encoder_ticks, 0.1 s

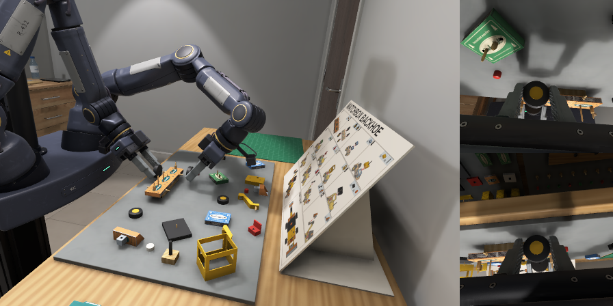R joints -75 54 -15 130 -100 37 159, 345 45 33, 70 0 -71, 0 100 0, 39. L joints -1 70 31 60 -29 101 -141, 463 45 45, -62 1 -78, 0 -100 -1, 39. Torso joints 463. Base. Camera 686 -622 369, -17 92 -35, 98 21 7
1200,2660,1879,3525,905,2466,3861,39,2035,2844,2404,2732,1721,3193,445,39,463,0,0,2048

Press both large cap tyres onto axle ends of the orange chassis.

1200,2659,1879,3525,906,2466,3860,0,2043,2845,2406,2753,1723,3173,446,29,463,0,0,2048
